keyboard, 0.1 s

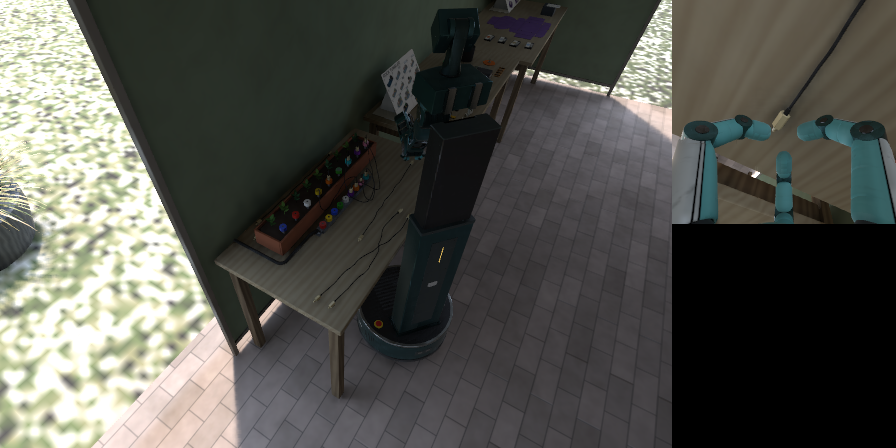R 393 1296 1695, 5 99 9, -89 0 47, 34, tips 0 -25 137, 22 13 136, -22 13 136. Base. Camera 2154, -1 73 68, 100 1 0

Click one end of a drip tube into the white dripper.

> f9 s1
